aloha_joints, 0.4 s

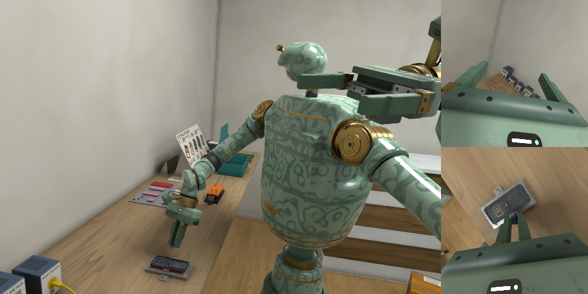R joints 44 25 -63 103 63 -94 -123, 463 -53 70, 33 23 -91, 57 -82 0, 15. L joints 9 65 57 127 -132 86 -1, 394 482 594, 100 -3 -7, -2 -99 16, 110. Torso joints 393. Base. Camera 666 784 608, -37 -90 -24, -93 36 6
[0.157, 1.142, 1.003, 2.211, -2.297, 1.495, -0.009, 1.00, 0.768, 0.429, -1.100, 1.795, 1.092, -1.633, -2.145, 0.13, 0.393, 0.000, 0.000, 0.000]

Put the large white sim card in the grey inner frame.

[0.157, 1.141, 1.003, 2.211, -2.296, 1.495, -0.010, 1.00, 0.821, 0.351, -1.142, 1.687, 1.169, -1.536, -2.470, 0.12, 0.393, 0.000, 0.000, 0.000]
